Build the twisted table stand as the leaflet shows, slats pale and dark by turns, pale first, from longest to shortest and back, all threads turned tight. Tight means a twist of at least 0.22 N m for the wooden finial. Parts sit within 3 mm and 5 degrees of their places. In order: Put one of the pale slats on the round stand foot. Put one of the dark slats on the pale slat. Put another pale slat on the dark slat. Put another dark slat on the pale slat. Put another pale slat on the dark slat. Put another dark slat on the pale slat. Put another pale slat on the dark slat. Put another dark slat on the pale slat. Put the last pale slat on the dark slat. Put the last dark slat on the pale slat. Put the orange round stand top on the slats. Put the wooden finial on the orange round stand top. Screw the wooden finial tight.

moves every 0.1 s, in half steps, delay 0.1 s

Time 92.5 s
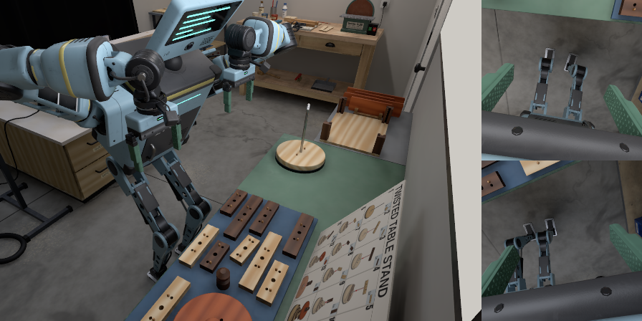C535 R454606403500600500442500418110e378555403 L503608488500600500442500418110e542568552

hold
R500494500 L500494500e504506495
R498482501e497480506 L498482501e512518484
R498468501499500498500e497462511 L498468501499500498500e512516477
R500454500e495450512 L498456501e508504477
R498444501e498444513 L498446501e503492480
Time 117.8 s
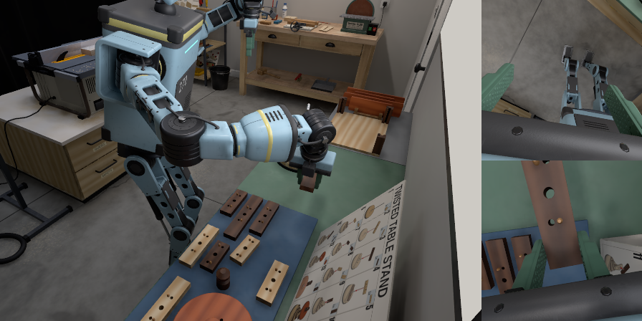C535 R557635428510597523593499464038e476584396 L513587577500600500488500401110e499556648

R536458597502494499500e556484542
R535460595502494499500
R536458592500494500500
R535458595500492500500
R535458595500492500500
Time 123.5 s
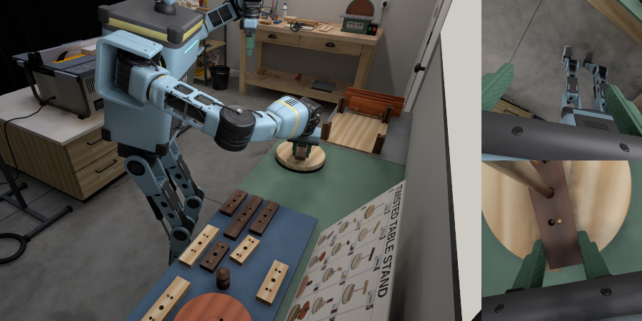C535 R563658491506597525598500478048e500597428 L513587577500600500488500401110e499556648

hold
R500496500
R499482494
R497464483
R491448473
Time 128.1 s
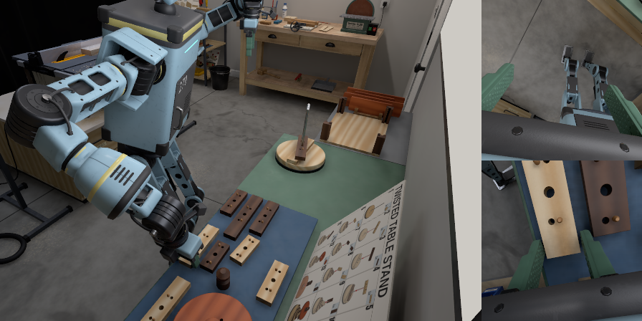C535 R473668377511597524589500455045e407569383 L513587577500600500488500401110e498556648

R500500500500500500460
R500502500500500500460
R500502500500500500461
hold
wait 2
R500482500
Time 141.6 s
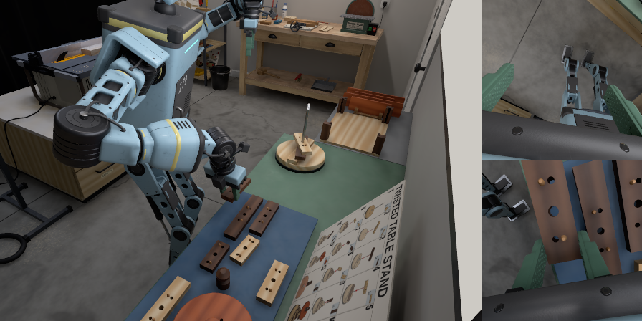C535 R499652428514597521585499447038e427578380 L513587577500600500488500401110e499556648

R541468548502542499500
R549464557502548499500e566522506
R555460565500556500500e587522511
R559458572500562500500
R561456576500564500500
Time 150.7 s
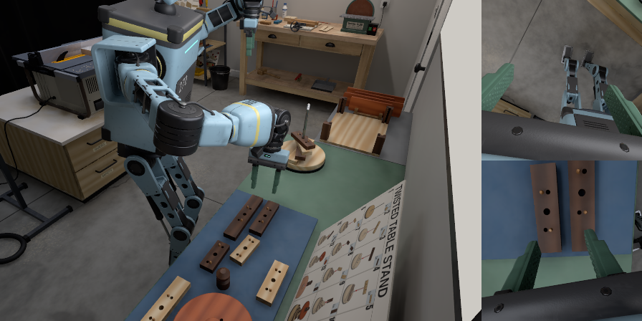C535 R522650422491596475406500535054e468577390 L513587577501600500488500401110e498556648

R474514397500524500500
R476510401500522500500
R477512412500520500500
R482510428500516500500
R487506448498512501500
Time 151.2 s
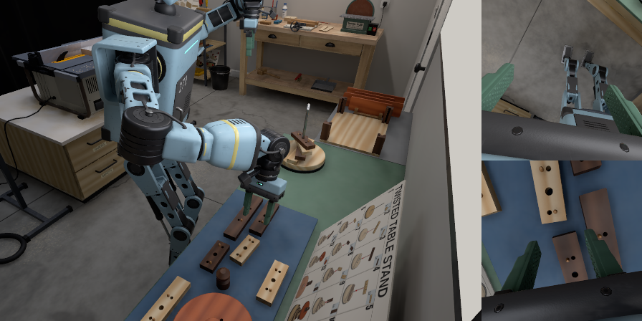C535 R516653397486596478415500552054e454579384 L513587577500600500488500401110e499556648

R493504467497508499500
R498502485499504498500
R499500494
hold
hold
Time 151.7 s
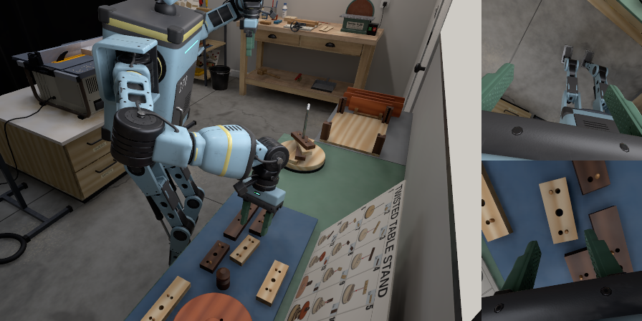C535 R515653393485596478417500556054e452579383 L513587577500600500488500401110e499556648

R501518502
R501536502e512504505
R498548501
R500548500
R498546501
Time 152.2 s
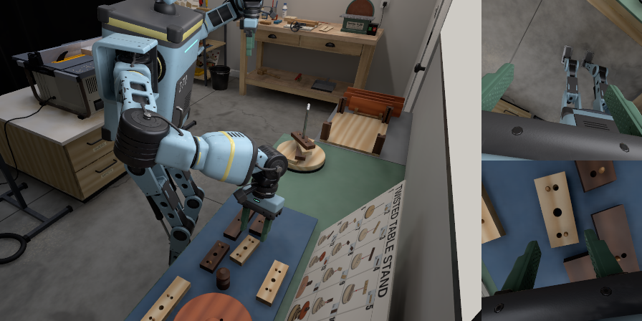C535 R515663393485596477417500556054e454581384 L513587577500600500488500401110e498556648

R500534500
R500518500
hold
R501500502
R500500500500500500460
R500502500500500500460
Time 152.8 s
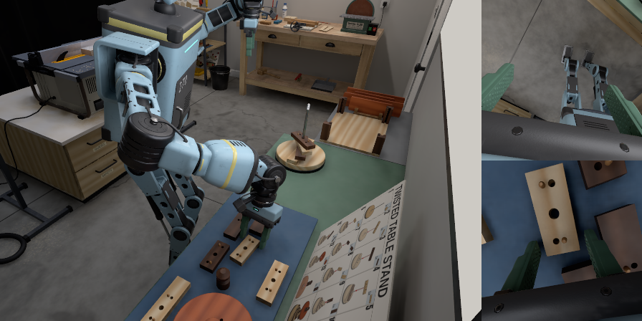C535 R515667393485596477417500556054e456582385 L513587577500600500488500401110e498556648

R500502500500500500460
R500502500500500500490
R500502500500500500490
R500502500500500500490
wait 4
R500482500
R501460502
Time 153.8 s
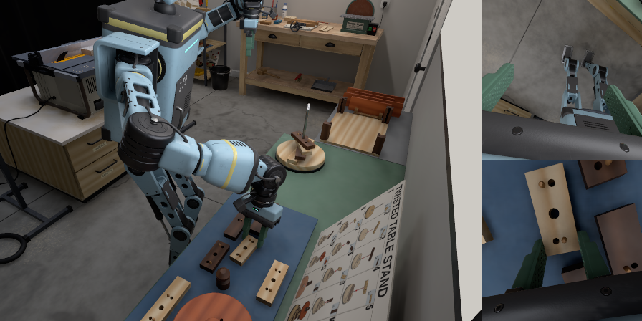C535 R515666393485596477417500556039e455582385 L513587577500600500488500401110e498556648

R503436505500498500500
R505428513501494502500
R514436529500490500500
R520452548500484500500e522482506
R529460567500476500500e536482512
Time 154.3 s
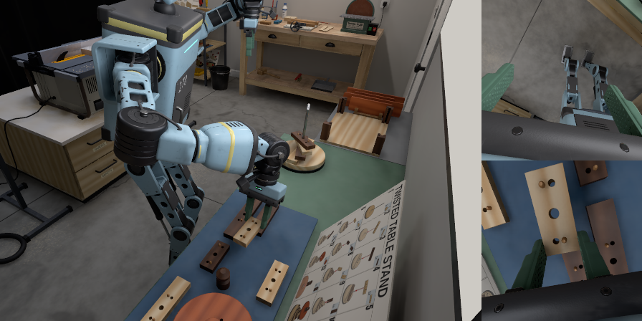C535 R518650399488596476413501549039e455577384 L513587577500600500488500401110e498556648

R536460579501470502500
R538460587501468502500
R540460590500466500500
R540462590500466500500
R540460590500466500500e561482534
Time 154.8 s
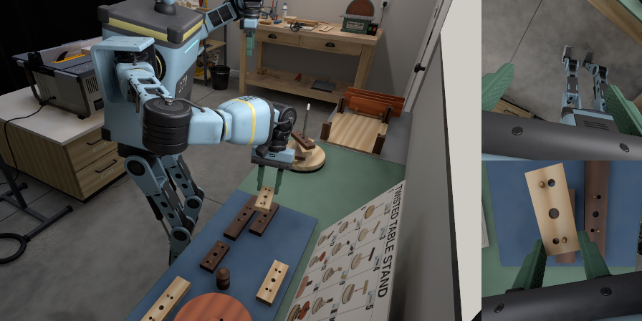C535 R528639422495596474402500521039e469574391 L513587577500600500488500401110e499556648

R540460590500468500500e561478539
R539460593500468500500e562480545
R539460593500466500500e561480551
R540460590500466500500e558480554
R540460590500468500500e557480555
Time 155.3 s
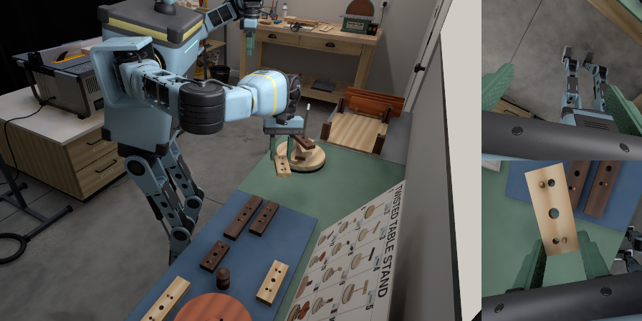C535 R538628447503596473401500489039e486569404 L513587577501600500488500401110e498556648

R538462591500466500500e554480559
R539460593500466500500e550480564
R541456592502466499500e545476567
R539460593502466499500
R540462590500468500500
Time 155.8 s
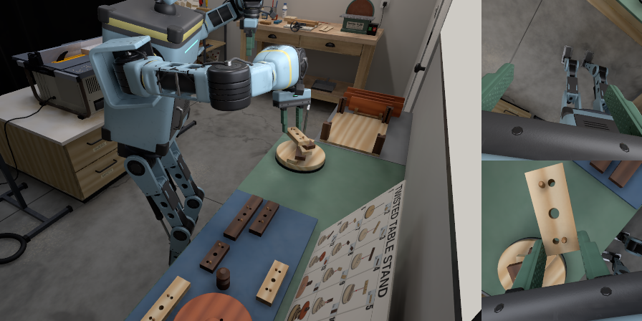C535 R548617472511596475409500459039e499563421 L513587577500600500488500401110e499556648

R539460588500468500500
R536464583500470500500
R528470569501474497500
R523476556501480497500e513482548
R517484538500486500500
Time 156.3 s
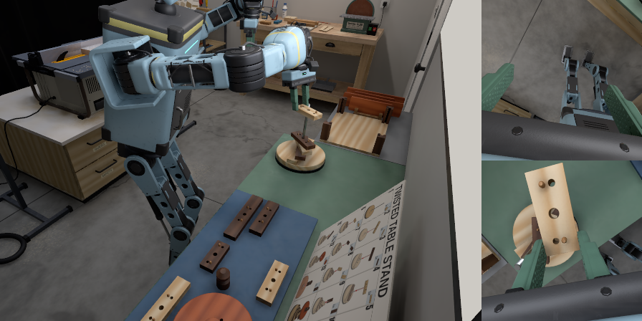C535 R557608493517596478422500437039e506559439 L513587577500600500488500401110e499556648

R510490526500490500500
R505494513
hold
hold
hold
hold
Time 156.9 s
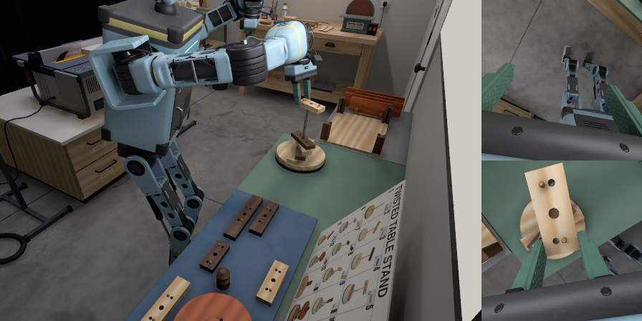C535 R558607496518596479425500434039e507558442 L513587577500600500488500401110e499556648

R503502517501500502500
R505502536500500504500
R507500553498500505500
R509500560500500504500
R506504552500500504500
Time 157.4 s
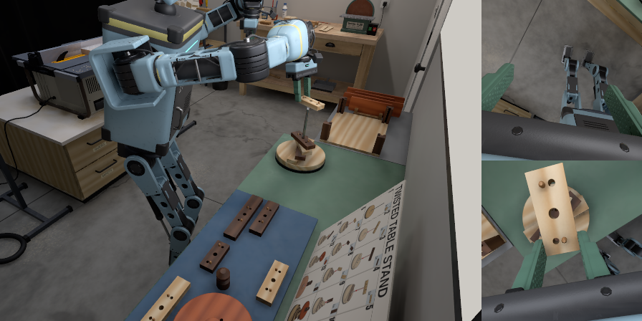C535 R560607506514597479425497434039e509559453 L513587577500600500488500401110e499556648

R504508535
R503512517
R500514504
R500514500
R500512500
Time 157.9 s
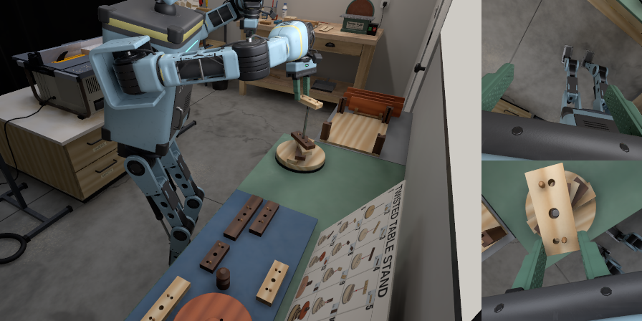C535 R560610511513597479425496434039e510561458 L513587577500600500488500401110e499556648

R500508500
hold
hold
R502510499
R503522501
R502532499e501510497
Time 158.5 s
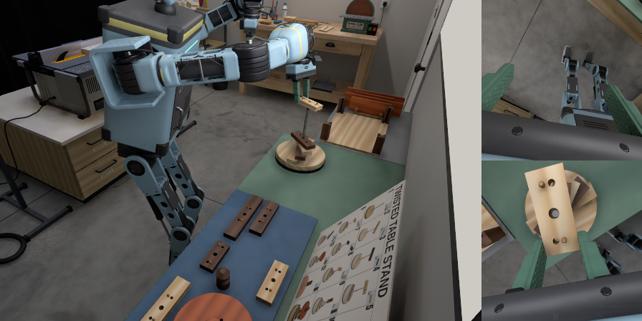C535 R560613511513597479425496434039e511563458 L513587577500600500488500401110e499556648

R500534500500500496500
R500536500501498493500
R500540500501500493500
R500550500500500496500
R500562500
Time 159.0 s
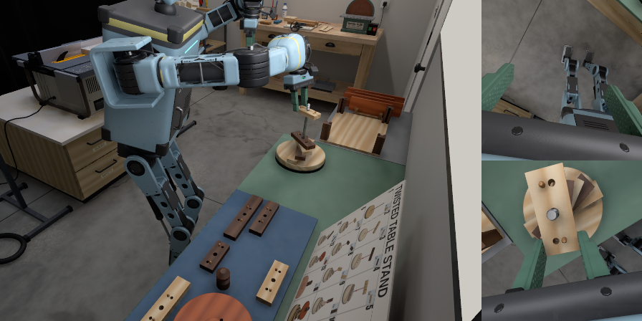C535 R560623511518596479425499434039e511567456 L513587577500600500488500401110e499556648

R500576500
R500582500e502538503
R500568500
R500548500
R500534500
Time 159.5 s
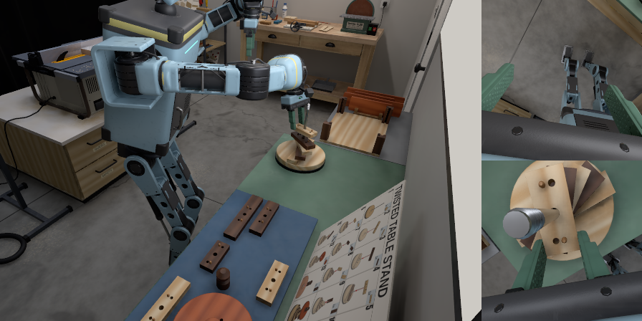C535 R560641511518596479425499434039e511577457 L513587577500600500488500401110e499556648

R500526500
R500512500
hold
hold
R500502500500500500519
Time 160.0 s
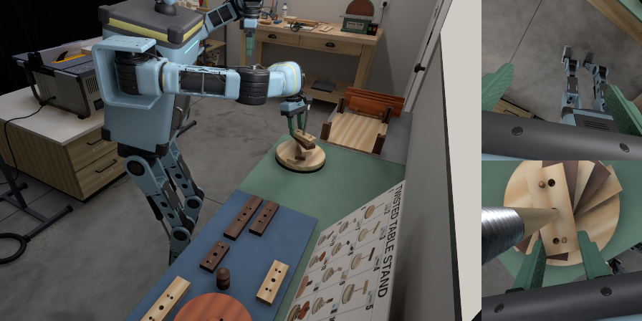C535 R560646511518596479425500434039e511579457 L513587577500600500488500401110e499556648

hold
hold
hold
R498488504
R492472509
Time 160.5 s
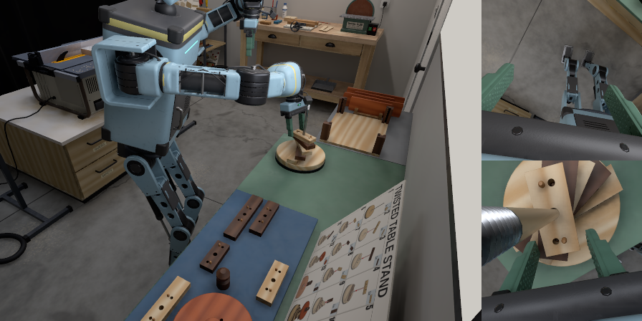C535 R560645511518596479425500434058e511578457 L513587577500600500488500401110e499556648

R485456511
R480448509500502500500
R475456496500506500500
R468476479500508500500e496478468
R457494457500512500500e492486449
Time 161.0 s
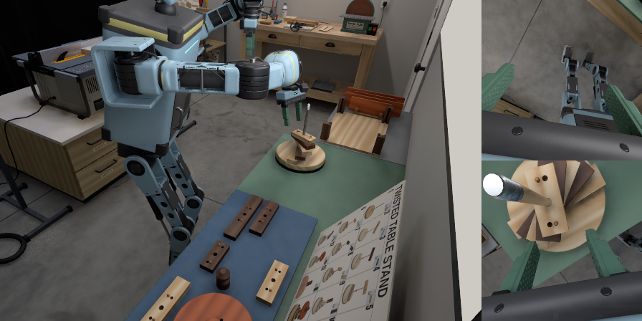C535 R554634511518596479423500436058e511572453 L513587577500600500488500401110e499556648

R445506439500518500500e487496432
R438512427501520502500e482502420
R432514421499522503500e476502417
R430514418498524501500e471504417
R431514415500524500500e466504416
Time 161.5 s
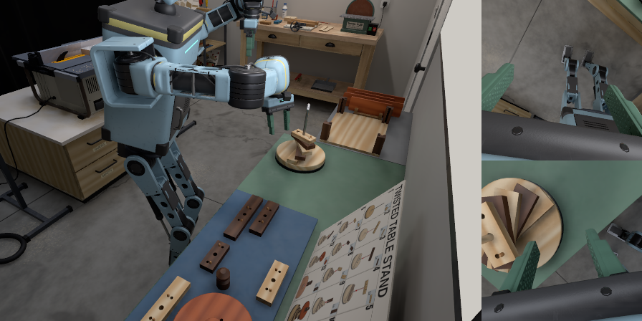C535 R538637492514596476412501452058e506572432 L513587577501600500488500401110e498556648

R435516413501524502500e460508417
R438514411499524503500e454506418
R441514409498526501500e447506419
R445518407498526501500e441508421
R452516403500526500500e433506423
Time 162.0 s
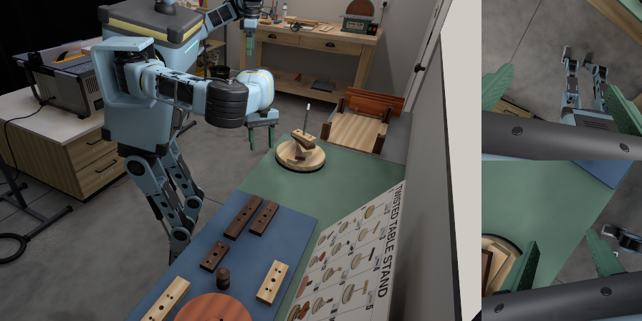C535 R521641467508596474404501473058e492574410 L513587577500600500488500401110e499556648

R455514401501526502500e425504425
R458516402499526503500
R464516401498528501500
R465516398500528500500
R468516399500526500500
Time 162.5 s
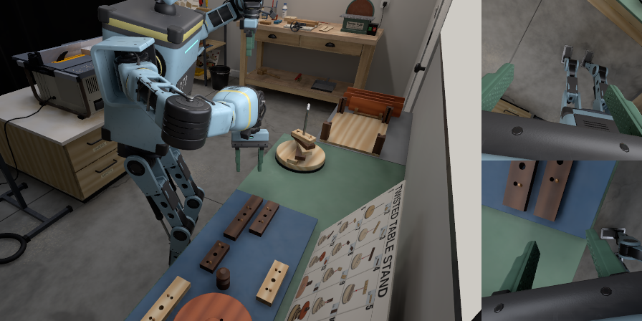C535 R511645440501596473400500498058e470576391 L513587577500600500488500401110e499556648

R468516399498526501500e412500458
R467516397498528501500e413498464
R470514398500528500500e412500470
R468516399500526500500e416504478
R469514400499526498500
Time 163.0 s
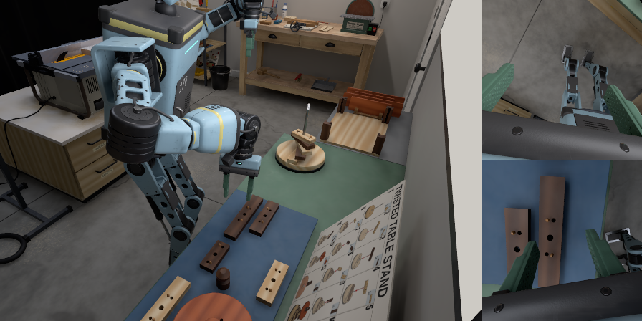C535 R502650413494596474403500523058e446576382 L513587577501600500488500401110e498556648

R468518403500526500500
R470516411498524501500
R478510425498520501500
R484508443500516500500
R486504460500510500500
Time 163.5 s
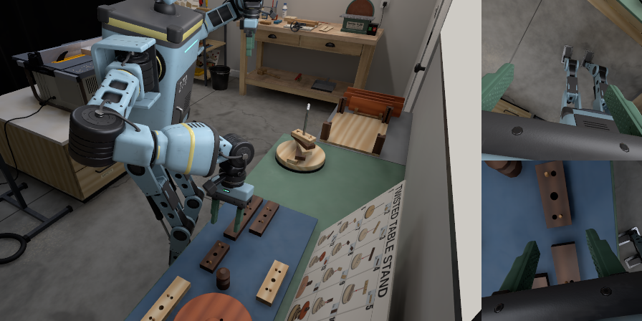C535 R495653391488596476410500543058e432577380 L513587577500600500488500401110e498556648

R492502477500506500500
hold
hold
hold
R500518500
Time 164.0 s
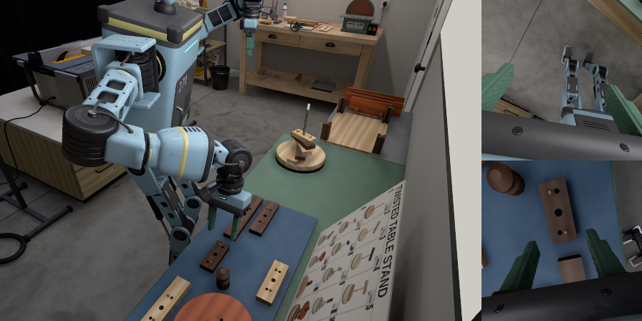C535 R494654388488596476411500545058e430577380 L513587577500600500488500401110e498556648

R500536500
R500548500
R502550499
R500544500
R498534501
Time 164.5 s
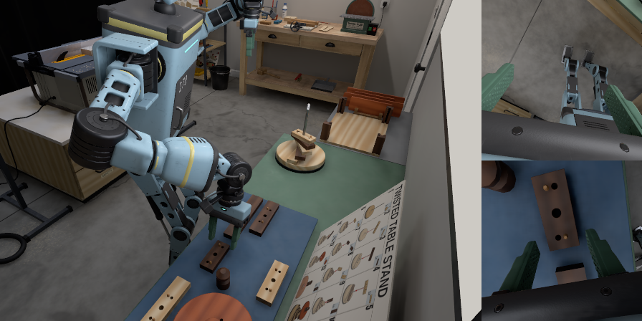C535 R494665388487596476411499545058e434579380 L513587577500600500488500401110e498556648

R500518500
hold
hold
R500500500500500500460
R500500500500500500460
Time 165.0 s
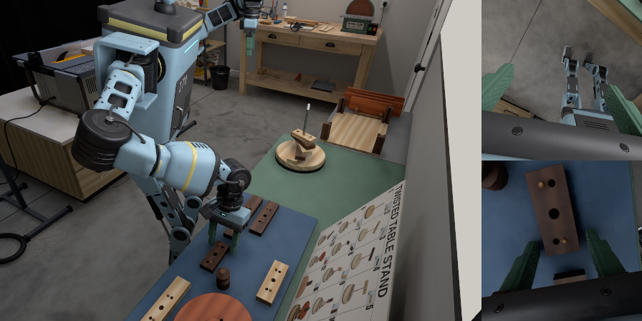C535 R494668388488596476411500545049e435579380 L513587577500600500488500401110e498556648

R500502500500500500460
R501502502500500500490
R501500502500500500490
R500500500500500500490
hold
hold
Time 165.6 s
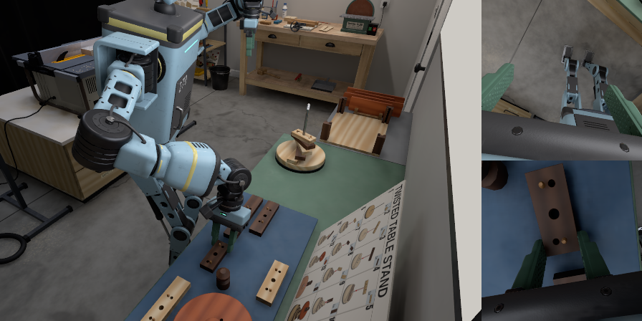C535 R494668388487596476411500545039e435579380 L513587577500600500488500401110e498556648

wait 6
R499482498
R500460500
R503438505500498500500
R507430512500494500500
R516438528500488500500
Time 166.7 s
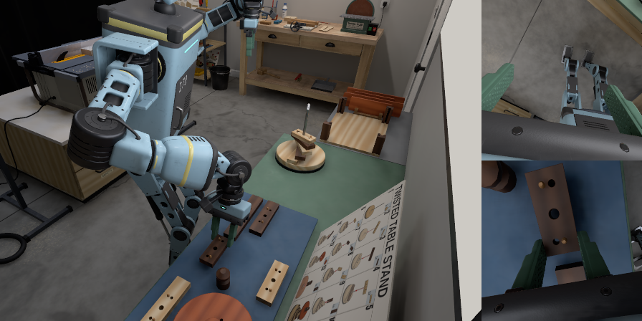C535 R495658388488596476410500544039e431577380 L513587577500600500488500401110e498556648

R524454542500482500500
R535462558500476500500
R543466572500472500500e559488506
R548464581500468500500
R552462583500464500500
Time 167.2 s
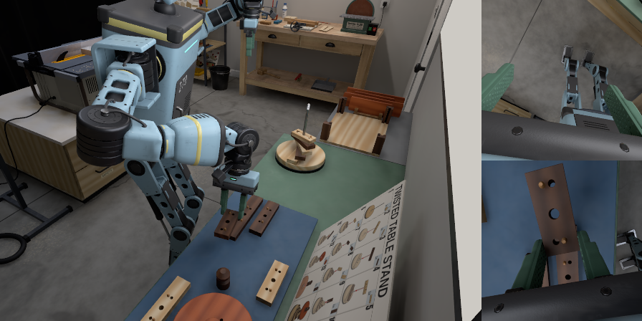C535 R503646403494596474403500525039e442575381 L513587577500600500488500401110e499556648

R551464586501464502500
R551464586500464500500
R551464586500464500500
R551464586500466500500
R551462586500466500500e579476538
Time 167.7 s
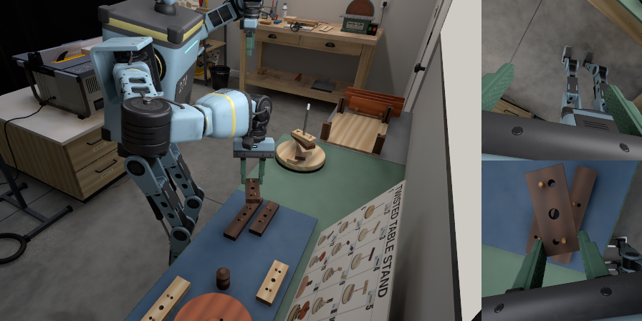C535 R517636426502596473400500491039e464572388 L513587577500600500488500401110e499556648

R551462586500464500500e575472543
R551464586500464500500e572476546
R552462588502464499500e568480551
R549464587500464500500e566480555
R551462586500464500500e561478559
